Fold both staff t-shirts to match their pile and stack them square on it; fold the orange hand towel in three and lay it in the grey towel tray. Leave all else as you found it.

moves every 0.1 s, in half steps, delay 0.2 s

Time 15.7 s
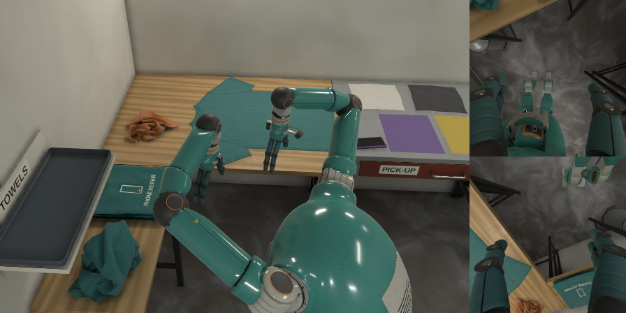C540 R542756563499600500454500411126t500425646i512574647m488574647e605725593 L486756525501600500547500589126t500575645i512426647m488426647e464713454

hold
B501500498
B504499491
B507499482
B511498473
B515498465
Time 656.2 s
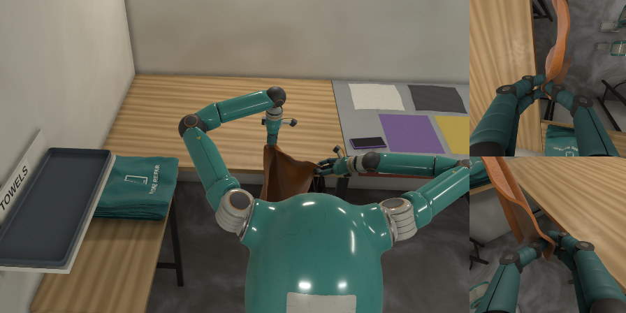C540 R587793590435561546558499582000t500493646i512507648m488506647e689741527 L540768593501598518487518403000t500503645i512489646m488490646e470724556

R508488503489492481500 L500508500
R506492502486494481500 L500514500500498500500
R505488503486494481500 L499510502503498499500
R503488502489492481500 L500510500
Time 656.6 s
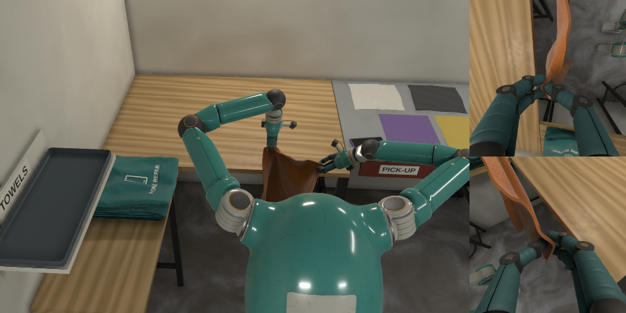C540 R590791590442573537553499585000t500493646i512507648m488506647e686735530 L540770593501598518488518402000t500503645i512489646m488490646e470724556

R504490501489492481500 L500510500500498500500
R504490501489494481500 L500510500500498500500
R503490502490492482500 L499510502
R503490502492490483500 L499510502501498498500
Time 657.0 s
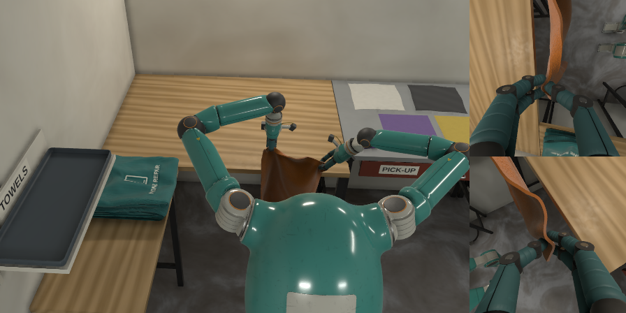C540 R591788590452583527549499587000t500493646i512507648m488506647e682732534 L540772593501598519490519402000t500503645i512489646m488490646e469725557

R503490502498490482500 L500510500
R502490501502490482500 L500510500
R502492501502490482500 L500508500
R503492502502488482500 L500508500500498500500
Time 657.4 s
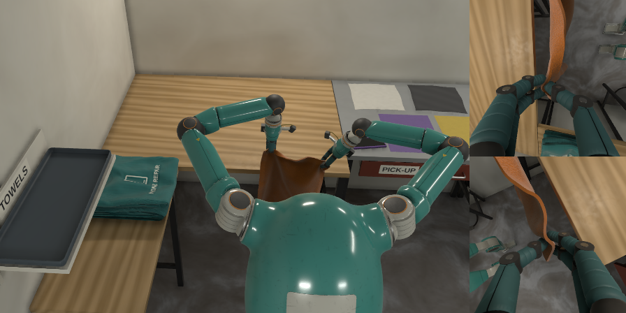C540 R591787590460589522543496590000t500493646i512507648m488506647e678730538 L540774593501598520491520402000t500503645i512489646m488490646e469726557

R503492502502488482500 L500510500
R502492501501488484500 L500510500
R502492501501490484500 L500508500
R500492500501490484500 L500506500503498499500
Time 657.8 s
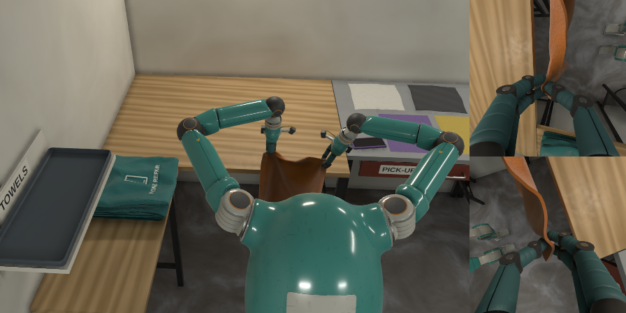C540 R592785590470593521534490594000t500493646i512507648m488505647e674727541 L540777593501598520492520402000t500503645i512489646m488490646e469727557

R500492500503490485500 L500506500
R502494501503490485500 L499508502
R502494501503490485500 L500508500
R502492501502490487500 L500508500
